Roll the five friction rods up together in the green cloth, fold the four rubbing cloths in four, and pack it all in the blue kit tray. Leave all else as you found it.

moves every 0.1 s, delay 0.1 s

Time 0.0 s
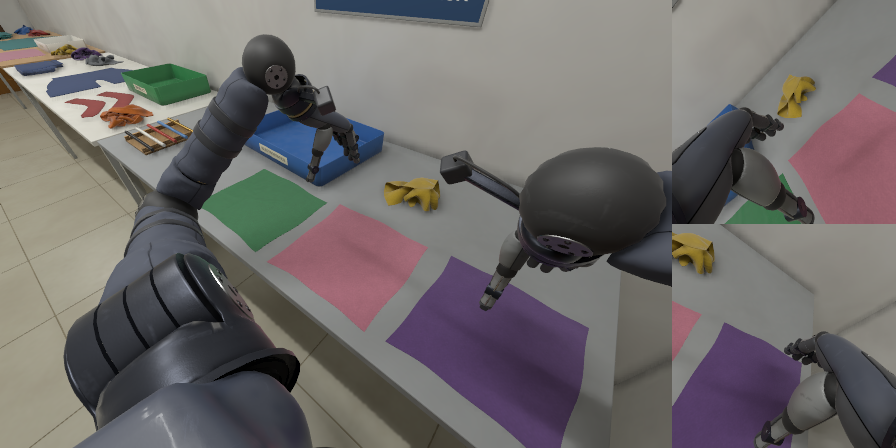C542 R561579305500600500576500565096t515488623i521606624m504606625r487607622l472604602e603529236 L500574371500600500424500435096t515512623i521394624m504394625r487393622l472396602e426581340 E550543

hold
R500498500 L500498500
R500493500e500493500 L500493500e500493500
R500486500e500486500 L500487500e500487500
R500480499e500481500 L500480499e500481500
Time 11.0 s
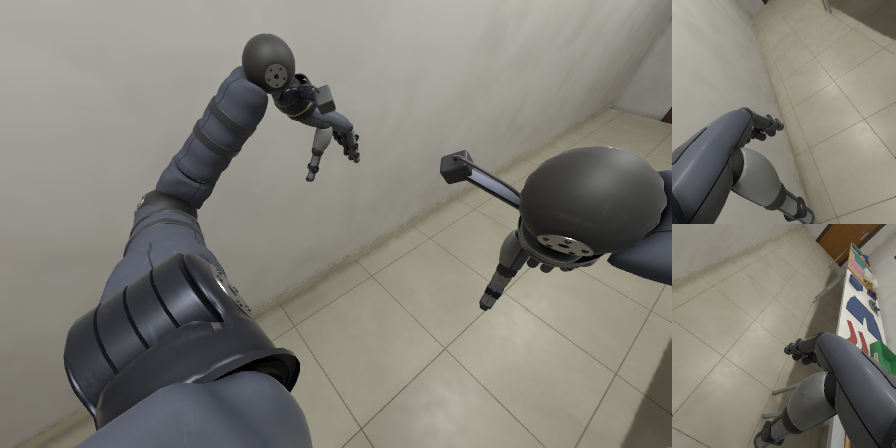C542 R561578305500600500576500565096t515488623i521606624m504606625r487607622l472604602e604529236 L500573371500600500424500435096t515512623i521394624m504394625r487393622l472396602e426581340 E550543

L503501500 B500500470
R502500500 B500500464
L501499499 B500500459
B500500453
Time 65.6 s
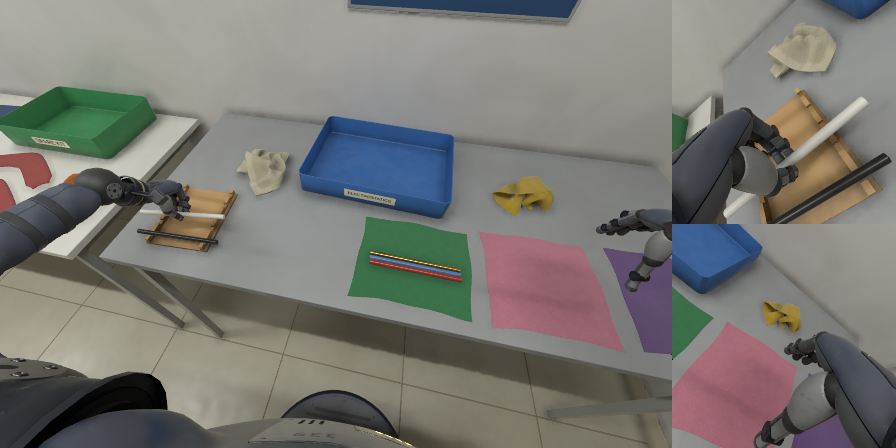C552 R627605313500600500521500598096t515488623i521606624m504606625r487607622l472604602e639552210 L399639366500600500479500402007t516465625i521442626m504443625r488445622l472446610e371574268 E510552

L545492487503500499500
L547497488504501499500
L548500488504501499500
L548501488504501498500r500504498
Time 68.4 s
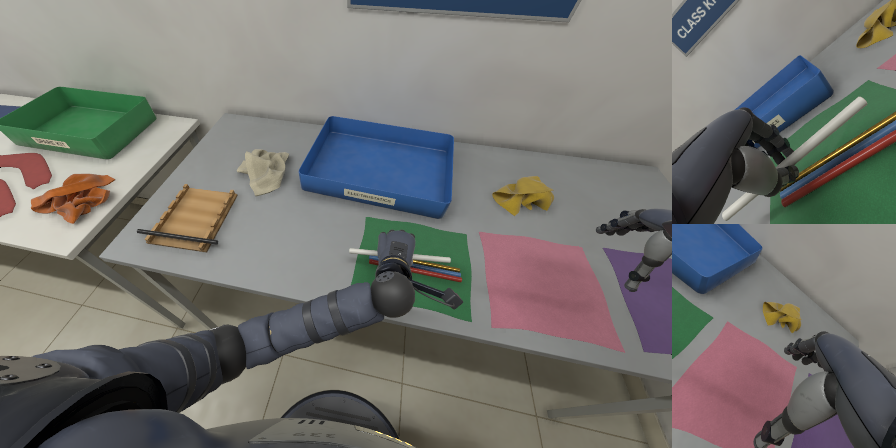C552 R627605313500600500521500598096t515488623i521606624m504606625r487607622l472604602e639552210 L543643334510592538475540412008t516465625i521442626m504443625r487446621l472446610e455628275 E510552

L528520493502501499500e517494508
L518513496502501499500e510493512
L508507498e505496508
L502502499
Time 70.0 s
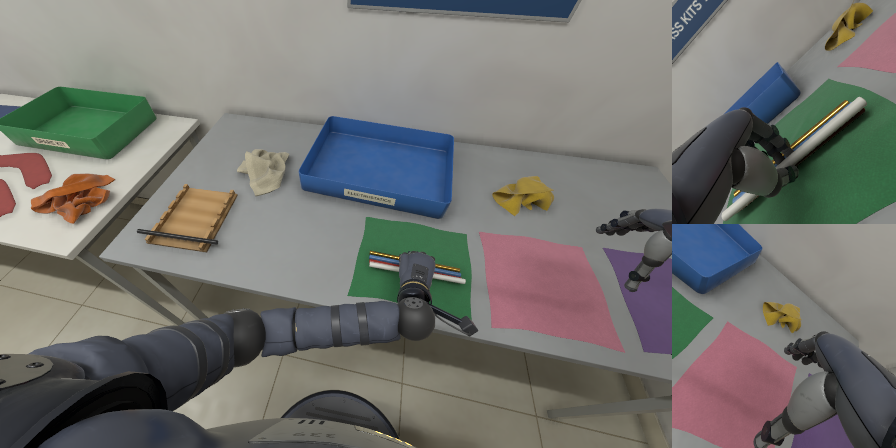C552 R627605313500600500521500598096t515488623i521606624m504606625r487607622l472604602e639552210 L552656331509591541467542415007t516465625i521442626m504443625r488446621l472446610e458624282 E510552

L500500500500500500500
hold
Lt498486496i500508497m500502499r500502499
Lt499495499i500503499m500501500r500501500
Lt500501500i500499500m500499500r500499500l500499500
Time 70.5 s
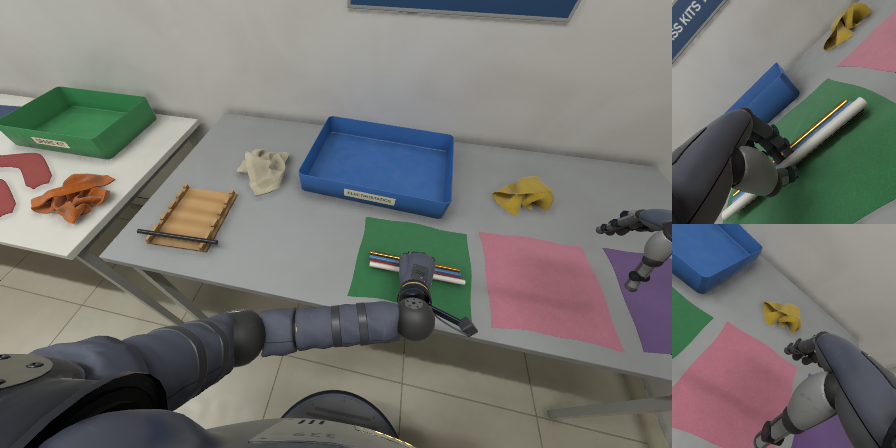C552 R627605313500600500521500598096t515488623i521606624m504606625r487607622l472604602e639552210 L552656331509591541467542415008t515466625i521442626m504443625r488445621l472446610e458624282 E510552

Lt500502500i500498500m500498500r500498500l500497500
Lt500503499i500497500m500496500r500497500l500496500
Lt500503499i500496500m500495500r500496500l500495500
Lr500495500l500495500
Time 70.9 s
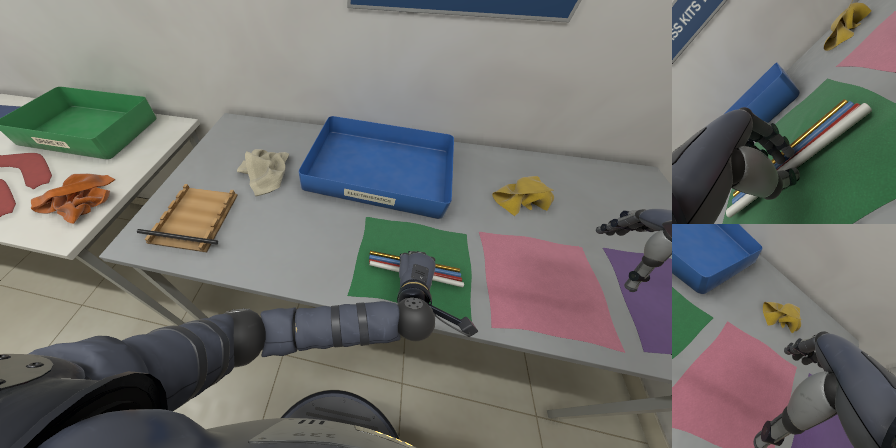C552 R627605313500600500521500598096t515488623i521606624m504606625r487607622l472604602e639552210 L552656331509591541467542415015t516469624i521438626m504439625r488442621l472442610e458624282 E510552

Lt500501500r500495500l500493500
hold
Li500501500
Lt499499500
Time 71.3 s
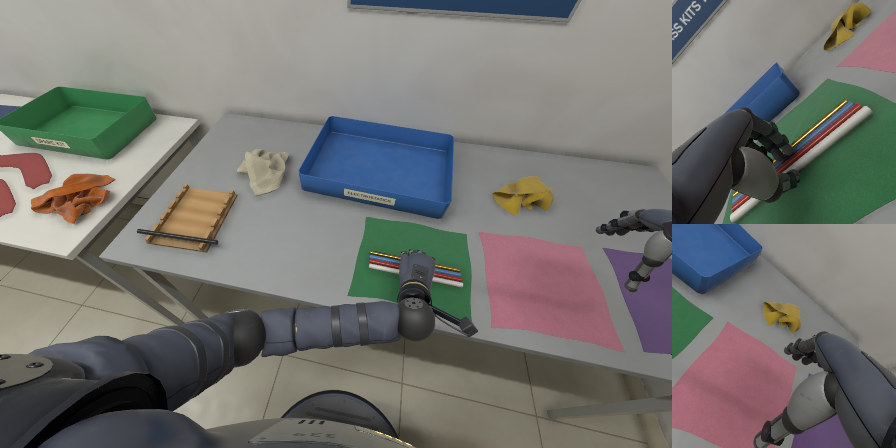C552 R627605313500600500521500598096t515488623i521606624m504606625r487607622l472604602e639552210 L552656331509591541467542415017t515469624i521437626m504437625r488437621l472435610e458624282 E510552

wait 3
L500487500t500502500i500498500m500498500r500497500l500498500
L499474501499499500500t500503500i500497500l500497500
L496470502494498501500m500498500
L492472504488496502500r500499500e506493510
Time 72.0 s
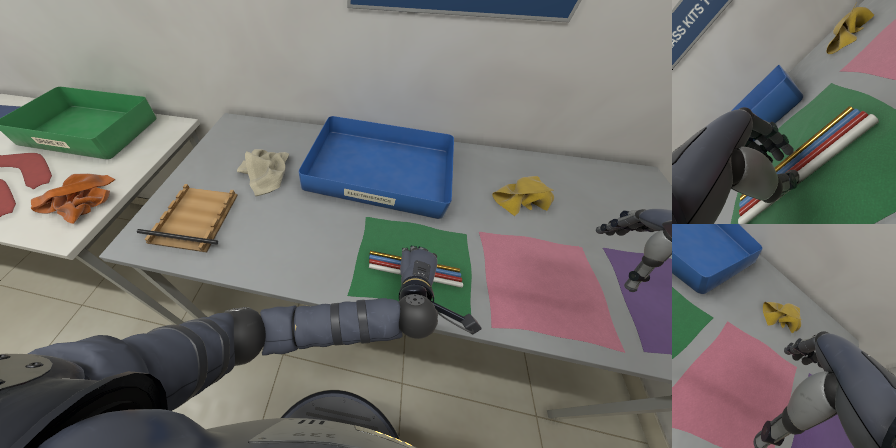C552 R627605313500600500521500598096t515488623i521606624m504606625r487607622l472604602e639552210 L552649331509592539468540414021t515471624i521435626m504435625r488435621l472433610e459623283 E510552

L485475506484495503500r500499500e504492512
L478479507483495503500m500499500l500499500
L473484508483495503500
L470488509484495503500
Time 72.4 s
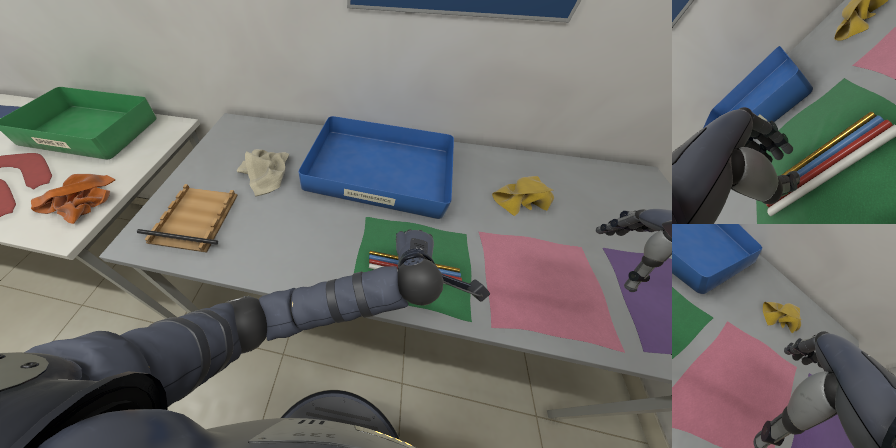C552 R627605313500600500521500598096t515488623i521606624m504606625r487607622l472604602e638552210 L544640332504598517474518405023t515472624i521434626m504434625r487434621l472432610e459621288 E510552

L465493510488496502500
L460497510492497502500
L455500509495498501500e466501502
L452500509e458501500
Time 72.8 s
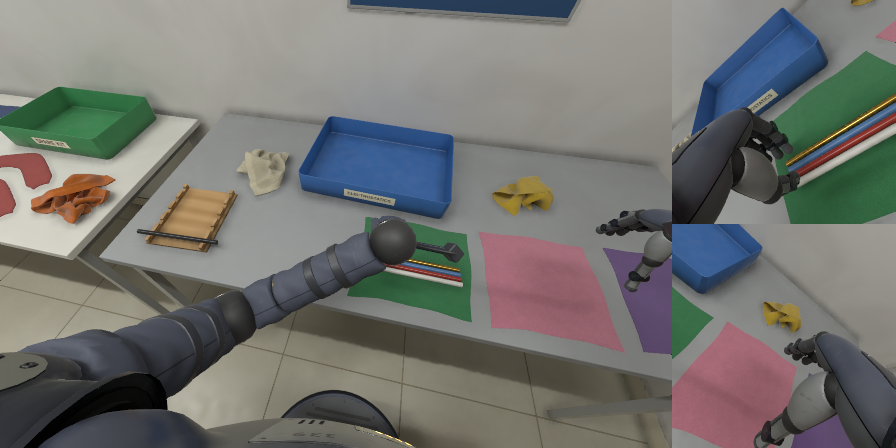C552 R627605313500600500521500598096t515488623i521606624m504606625r487607622l472604602e638552210 L528637336500600501479501402023t515472624i521434626m504434626r487434621l472431610e449621289 E510552

L450501508
L450500507
L451500507
L451500507
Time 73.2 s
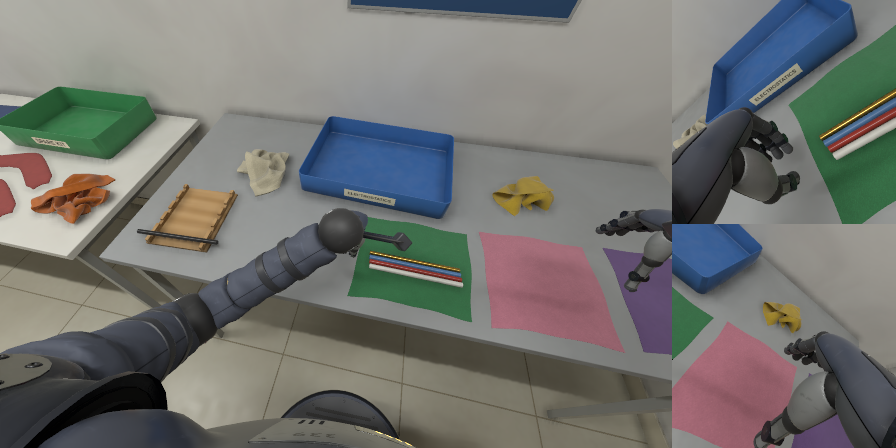C552 R627605313500600500521500598096t515488623i521606624m504606625r487607622l472604602e639552210 L507637339501600500479500402023t515472624i521434626m504434626r487434621l472431610e430621286 E510552

L451500507
L451500507e455489490
L451500507e455486488
L450500507e457484485
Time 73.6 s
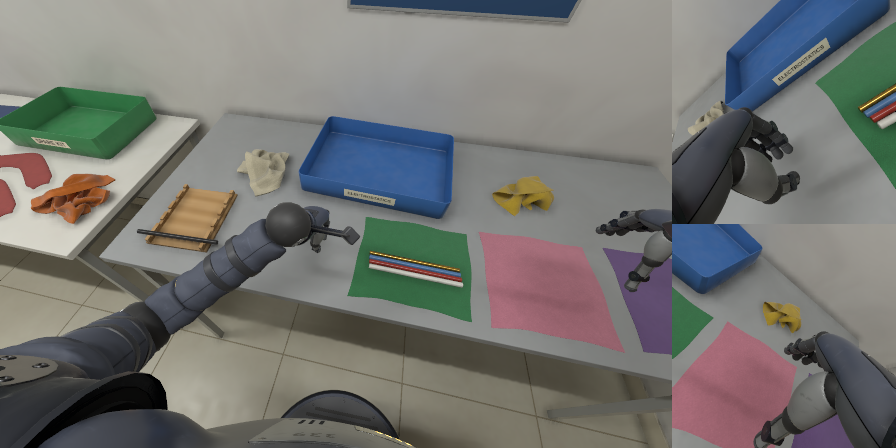C552 R627605313500600500521500598096t515488623i521606624m504606625r487607622l472604602e639552210 L485637342500600500479500402023t515472624i521434626m504434626r487434621l472431610e410616281 E510552

L450500507e458482483
L451500507e460479483
L451500507
L450500507
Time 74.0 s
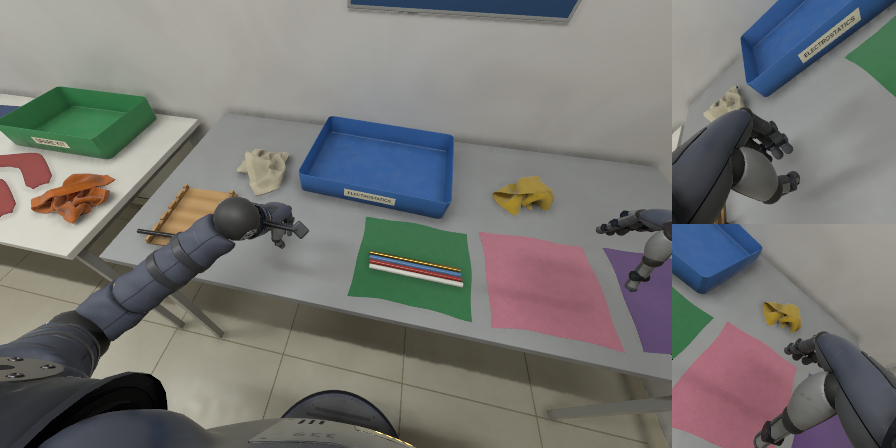C552 R627605313500600500521500598096t515488623i521606624m504606625r487607622l472604602e639552210 L463637345500600500479500402023t515472624i521434626m504434626r487434621l472431610e393607273 E510552

L450501507
L451500507
L451500508
L451500508
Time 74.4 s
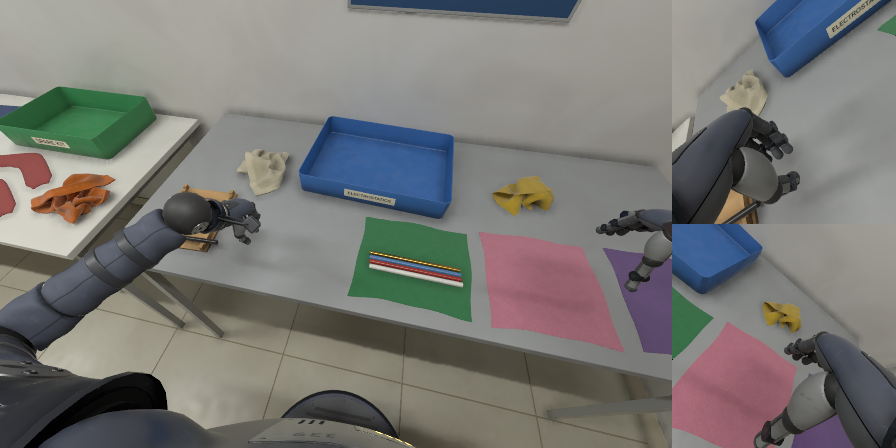C552 R627605313500600500521500598096t515488623i521606624m504606625r487607622l472604602e639552210 L442637348500600500479500402023t515472624i521434626m504434626r487434621l472431610e379595265 E510552

L451500508
L451500508
L451500508
L451501509
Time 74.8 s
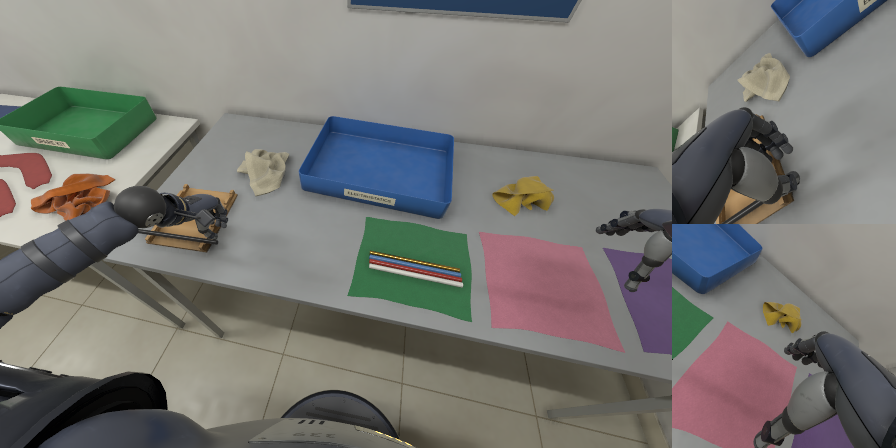C552 R627605313500600500521500598096t515488623i521606624m504606625r487607622l472604602e639552210 L420637351500600500479500402023t515472624i521434626m504434626r487433621l472431610e370579260 E510552

L451502510
L452504510
L455513510
L460523509
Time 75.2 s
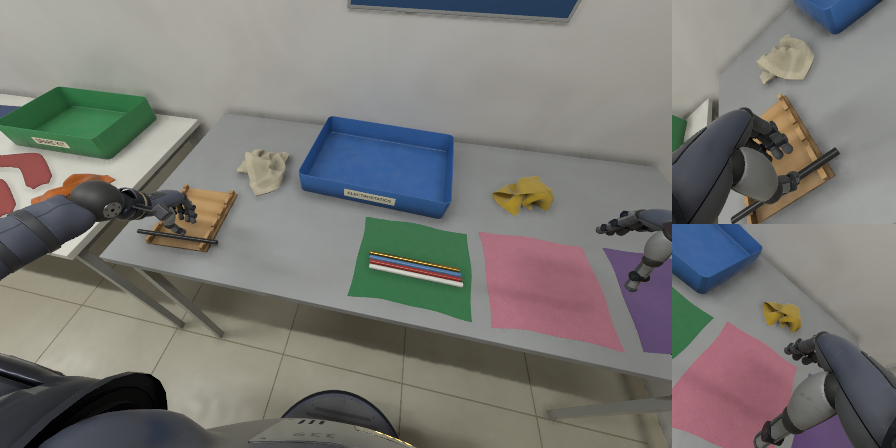C552 R627605313500600500521500598096t515488623i521606624m504606625r487607622l472604602e639552210 L399639356500600500479500402023t515472624i521434626m504434626r487433621l472431610e367571259 E510552

L471522506
L482515504
L492507501
L498502500
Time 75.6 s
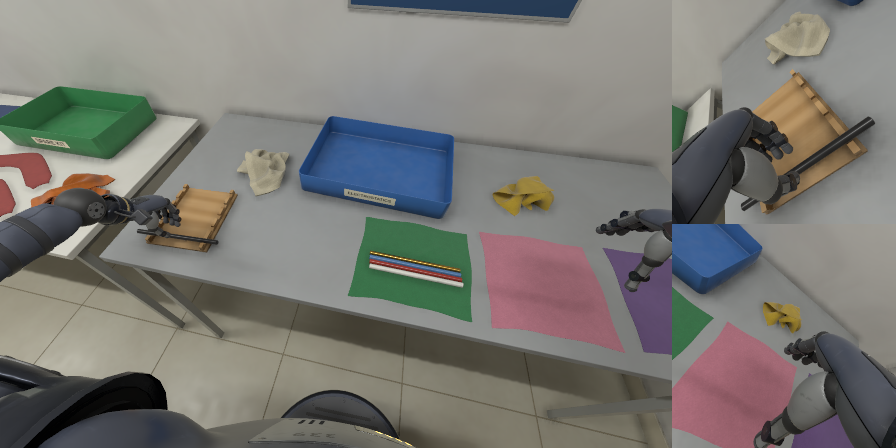C552 R627605313500600500521500598096t515488623i521606624m504606625r487607622l472604602e639552210 L388647358501600500479500402023t515472624i521434626m504434626r487433621l472431610e369576259 E510552

hold
hold
L500505500
L500510500m500501500l500501500
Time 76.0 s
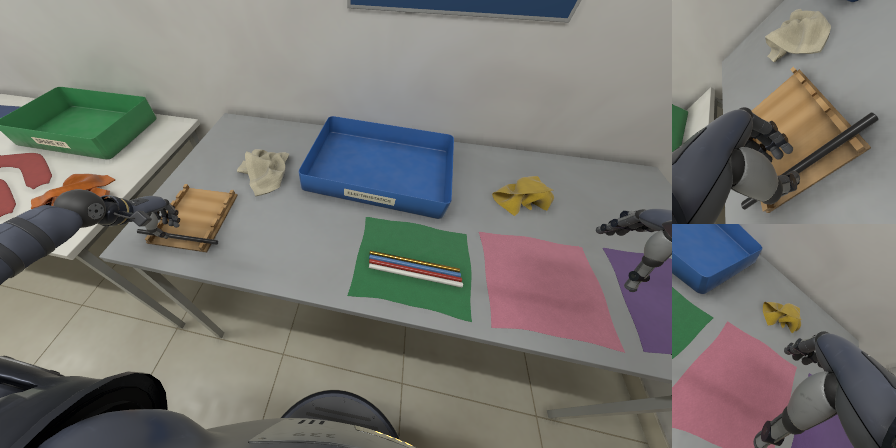C552 R627605313500600500521500598096t515488623i521606624m504606625r487607622l472604602e639552210 L388647358500600500479500402023t515472624i521434626m504434626r487433621l472431610e369576259 E510552

L501515500
L501516500
L500514500
L500509500
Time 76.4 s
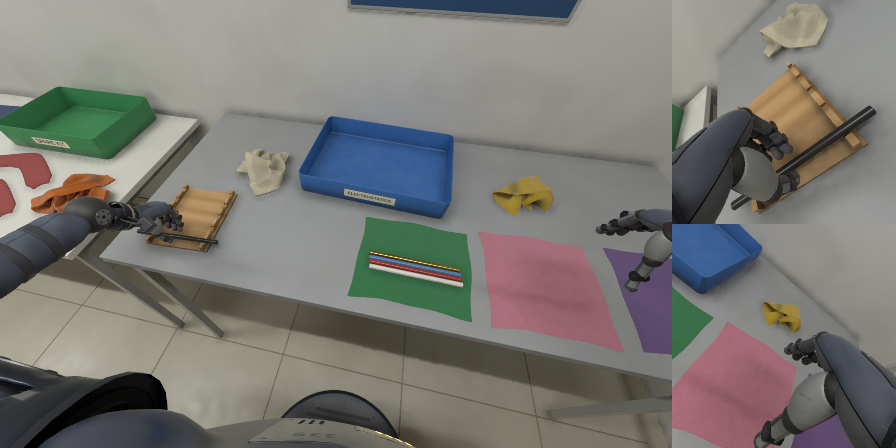C552 R627605313500600500521500598096t515488623i521606624m504606625r487607622l472604602e639552210 L388653358500600500479500402023t515472624i521434626m504435625r487433621l472432610e371582260 E510552

L500505500
hold
hold
hold
